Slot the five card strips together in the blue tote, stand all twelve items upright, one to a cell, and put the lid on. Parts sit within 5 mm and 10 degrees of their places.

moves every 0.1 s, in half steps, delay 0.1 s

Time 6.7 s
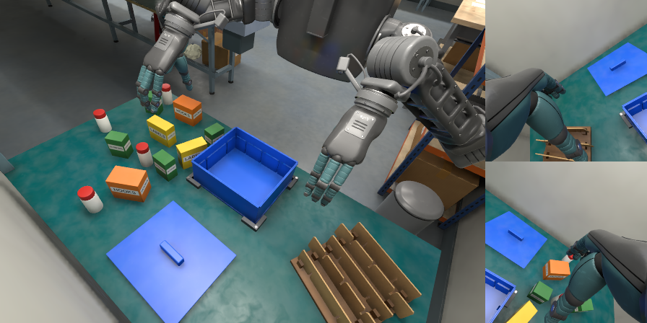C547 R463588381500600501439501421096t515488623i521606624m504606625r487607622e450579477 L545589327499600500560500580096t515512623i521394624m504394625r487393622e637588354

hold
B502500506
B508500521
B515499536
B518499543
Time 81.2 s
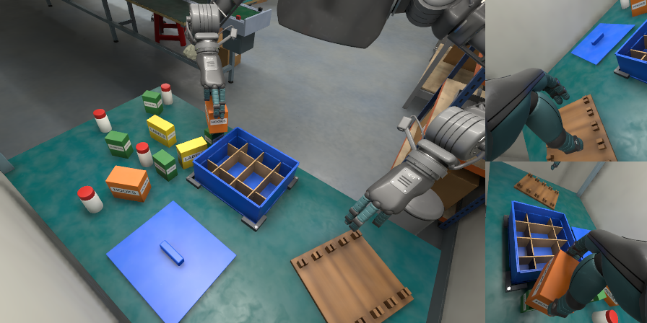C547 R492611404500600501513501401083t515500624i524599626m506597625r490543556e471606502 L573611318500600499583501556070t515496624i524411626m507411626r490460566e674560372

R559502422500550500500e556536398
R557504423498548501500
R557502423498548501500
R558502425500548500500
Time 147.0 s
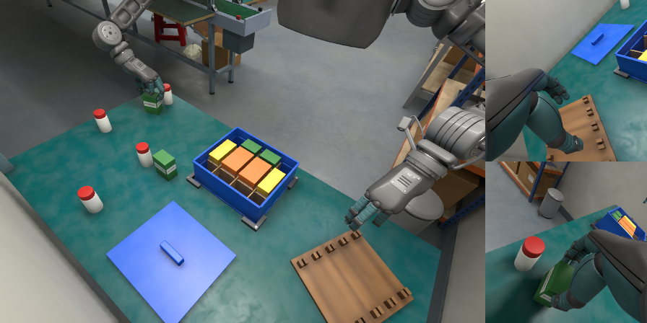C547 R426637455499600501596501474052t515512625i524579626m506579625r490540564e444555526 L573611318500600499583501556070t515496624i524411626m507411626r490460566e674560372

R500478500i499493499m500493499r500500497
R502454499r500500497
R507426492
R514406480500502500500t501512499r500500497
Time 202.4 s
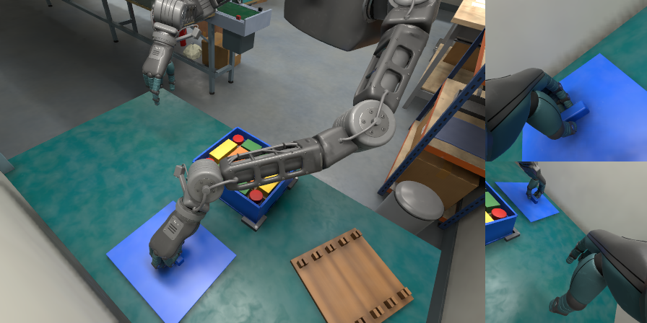C547 R448613419500600501463501407047t515504624i515589625m506543574r490540566e466583530 L467649311500600500565500576019t515470625i524435625m506437625r490460566e569582354

Lt500495500i500504500m500502500
Lt500498500i500505500m500499500
Lt500498499i500501500m500502499
Lt500491497i499503499m500506498r500500499
L502498501t501482494i498507497m500510496r500500497
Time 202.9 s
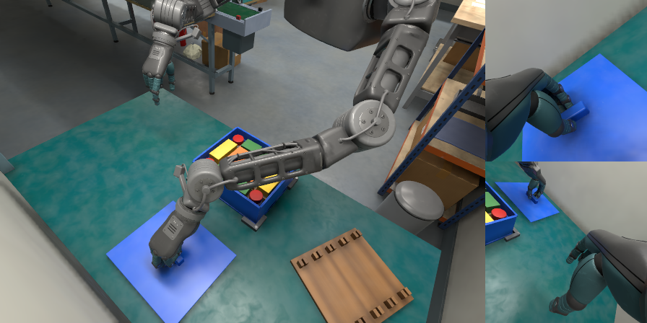C547 R448613419500600501463501407047t515504624i515589625m506543574r490540566e466583530 L467649311500600500565500576015t515468624i524438626m506438625r490460566e569582354

L502480501t502478492i498510496m499511496
L502456501r500500497
L504426508500498500500i499510497r500500497e524478475
Re496494502 L516408520r500500497
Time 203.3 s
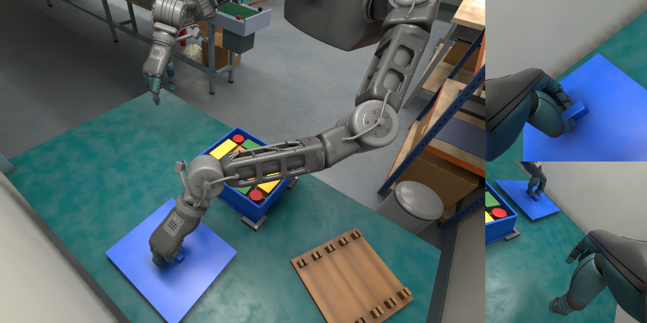C547 R448613420500600501463501407047t515504624i515589625m506543574r490540566e466583530 L468643311500600500565500576013t515466624i523438625m506439625r490460563e572580351

L530410539r500500497
L544426557
L555452572r500499497
L562472581
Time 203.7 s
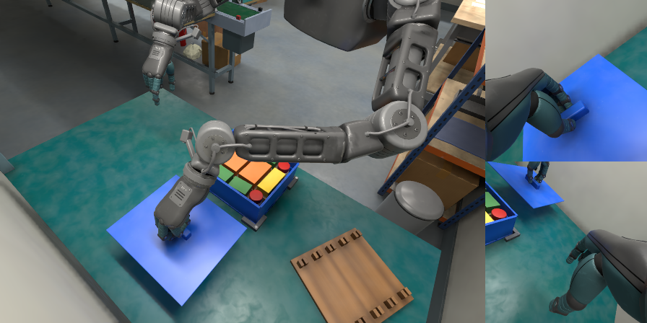C547 R448613419500600501463501407047t515504624i515589625m506543574r490540566e465582530 L475625321499600499565501576013t515466624i523438625m506439626r490460559e584577345

L565488586
L566496589501498498500r500499498e555502493
L566500589e549500494
L565500586e544502498
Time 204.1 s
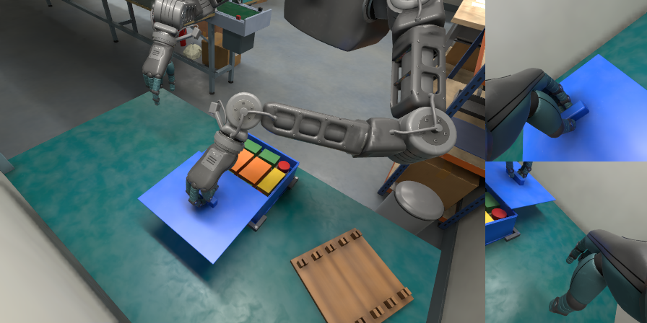C547 R448613420500600501463501407047t515504624i515589625m506543574r490540566e465582530 L489623340500600499564501577013t515466624i523438625m506439626r490458556e597578344

L565502586e542504501
L564502588e537504503
L564500588500498500500e531506504
L562500581
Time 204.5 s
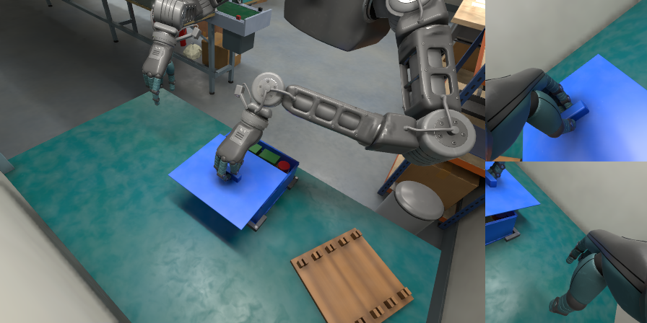C547 R448613419500600501463501407047t515504624i515589625m506543574r490540566e465582530 L503623359500600499564501577013t515466624i523438625m506439626r490458556e605579344

L550500566
L534500544
L516500523
hold
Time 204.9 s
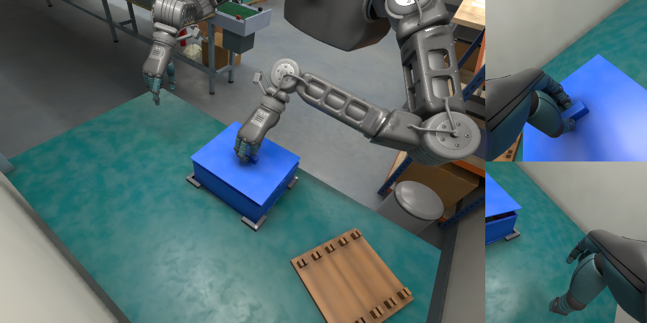C547 R448613420500600501463501407047t515504624i515589625m506543574r490540566e465582530 L512623371499600499563501577013t515466624i523438625m506439626r490458556e608581345

hold
hold
L498504499498502499500
L497508498496506499500
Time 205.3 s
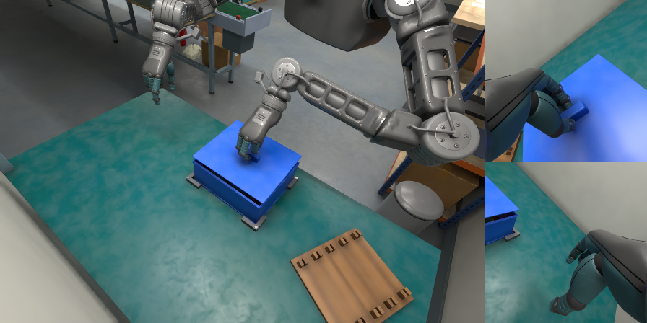C547 R448613419500600501463501407047t515504624i515589625m506543574r490540566e465582530 L513623372500600499564501577013t515466624i523438625m506439626r490458556e608581345

L497512498
L499512497
L500512500t501480493m500511495r500499500
L500510500
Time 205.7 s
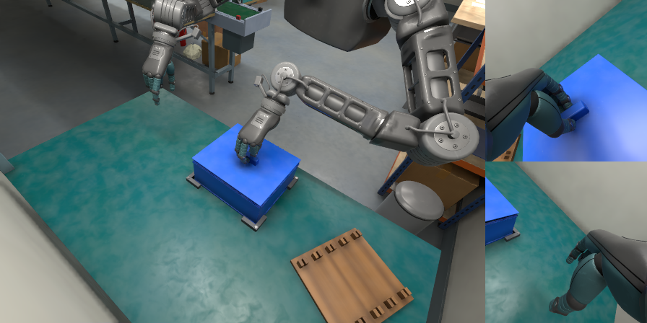C547 R448613419500600501463501407047t515504624i515589625m506543574r490540566e465582530 L512626371500600497565502576013t515466624i523438625m506439626r490458556e608581346

L500510500
L500510500499500502500
L500512500
L500512500
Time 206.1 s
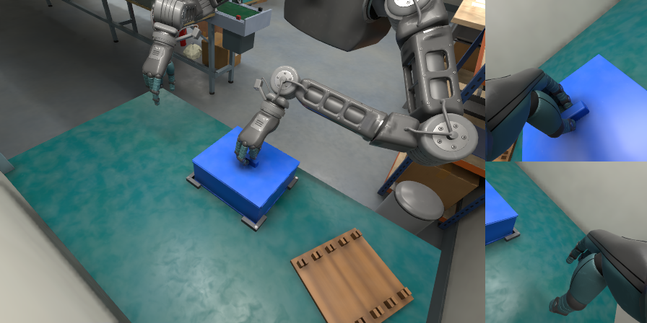C547 R448613419500600501463501407047t515504624i515589625m506543574r490540566e465582530 L512628371499600497565503576013t515466624i523439625m506439625r490457556e609582346

hold
hold
L502504501t501485495i499507498m500507497
L502498501t500495498i500502499m500503499
L500498500t500501500i500499500m500499500
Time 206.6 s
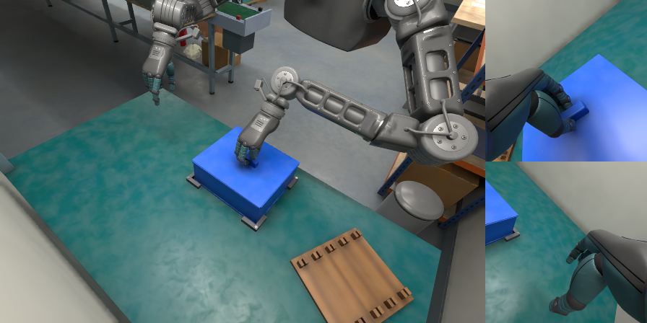C547 R448613419500600501463501407047t515504624i515589625m506543574r490540566e465582530 L512628371499600497565503576014t515467624i524438625m507439625r490457556e609582346

L500492500t500503500i500497500m500497500
L500474500t500505500i500495500m500495500
L501454498t500502500i500498500m500499500r500501502
L511430491t500508500i500493500m500493500r500502505e503466481
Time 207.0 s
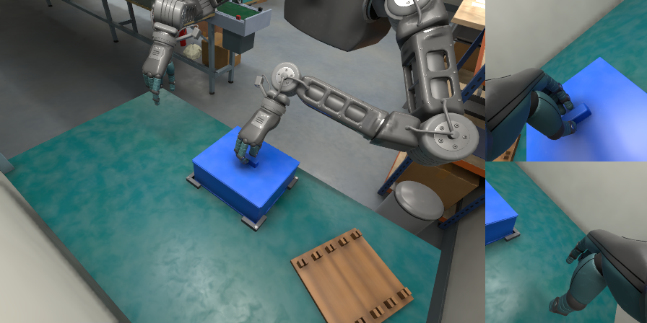C547 R448613420500600501463501407047t515504624i515589625m506543574r490540566e465582530 L513621371499600497565503576022t515471624i524434625m506435626r490458557e608581345

L524416478501504498500t500519500i500482500m500482500r500502506e522448474
L549430455501506498500t500519500m500482500r500502506e565428474
L568456440503508499500t500513500r500501505
L581474431503510499500
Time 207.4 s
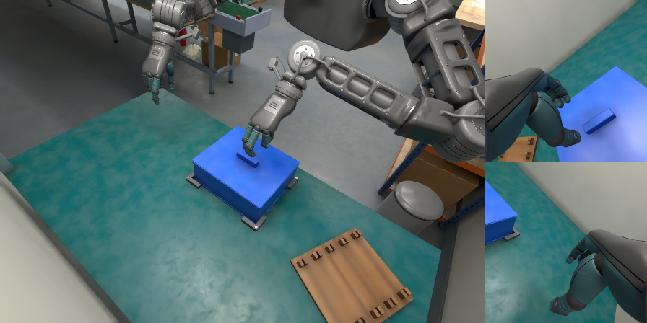C547 R448613419500600501463501407047t515504624i515589625m506543574r490540566e465582530 L524607361499600498569502572059t515490624i524416625m507416626r490460564e621565340

L582480430501510498500r500500502
L579482430501510498500
L576482432502510501500
L562484445502508501500
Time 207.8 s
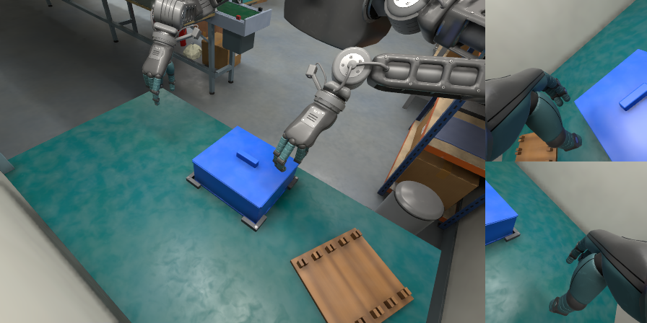C547 R448613419500600501463501407047t515504624i515589625m506543574r490540566e465582530 L539604348500600498574501567060t515491624i524416625m507416626r490460566e644532346

L544488462e537424539
L520494480500502500500e517468521
L507500493e507492507
L501500498
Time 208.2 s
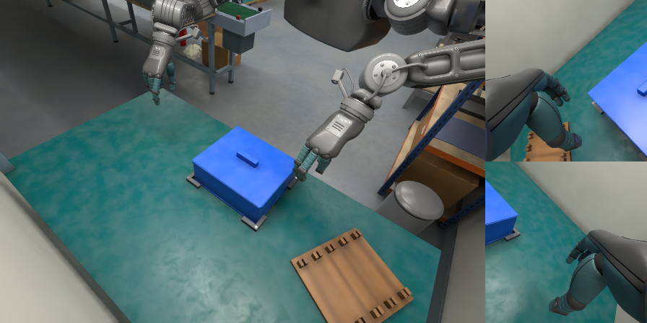C547 R448613420500600501463501407047t515504624i515589625m506543574r490540566e465582530 L545602343500600499576501565060t515491624i524416625m507416626r490460566e650522351

hold
hold
hold
hold
